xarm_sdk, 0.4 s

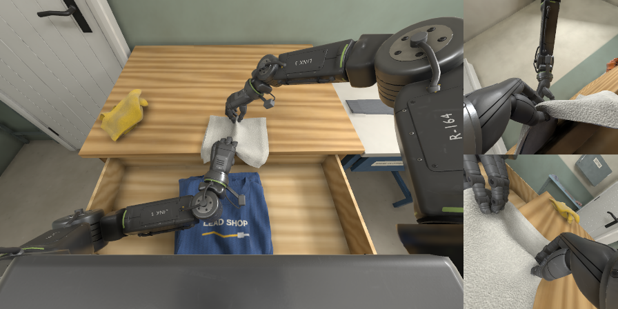R 566 -15 172, 0 0 -100, 3 100 0, 4, tips 13 28 105, 18 45 106, 4 46 105, -11 39 102, -23 40 92. L 440 -6 193, 83 -22 -52, -50 14 -86, 2, tips 12 -29 105, 17 -45 106, 2 -43 107, -11 -39 103, -23 -40 92. Base. Head 0 57. Camera 123 0 637, 54 0 -84, 0 -100 0
right.set_servo_cartesian([566.2, -14.7, 171.8, -179.8, 0.2, 178.1])
right.set_gripper_position(47)
right.move_thumb(12.6, 28.5, 105.5)
right.move_index(17.9, 45.4, 106.3)
right.move_middle(3.7, 45.8, 105.2)
right.move_ring(-11.0, 38.7, 101.8)
right.move_little(-22.8, 39.8, 91.8)
left.set_servo_cartesian([439.8, -6.0, 193.0, -121.1, 0.0, -105.2])
left.set_gripper_position(25)
left.move_thumb(11.7, -28.8, 105.5)
left.move_index(17.4, -44.6, 106.0)
left.move_middle(2.2, -43.0, 106.9)
left.move_ring(-11.2, -38.9, 102.8)
left.move_little(-23.3, -40.0, 91.8)
base.move(0.0, 0.0, 0.0)
head.move(0.0, 57.3)

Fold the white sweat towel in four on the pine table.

right.set_servo_cartesian([576.0, -13.3, 214.1, -179.8, 0.2, 178.1])
right.set_gripper_position(0)
right.move_thumb(13.4, 44.9, 100.0)
right.move_index(16.9, 35.1, 102.4)
right.move_middle(3.3, 41.7, 103.7)
right.move_ring(-10.8, 38.7, 102.1)
right.move_little(-22.7, 40.5, 91.8)
left.set_servo_cartesian([448.9, -5.6, 228.1, -120.3, -0.1, -104.3])
left.set_gripper_position(0)
left.move_thumb(14.1, -45.8, 99.7)
left.move_index(16.7, -34.5, 101.9)
left.move_middle(3.4, -36.2, 103.7)
left.move_ring(-10.8, -37.8, 102.3)
left.move_little(-23.2, -40.3, 91.8)
base.move(0.0, 0.2, 0.0)
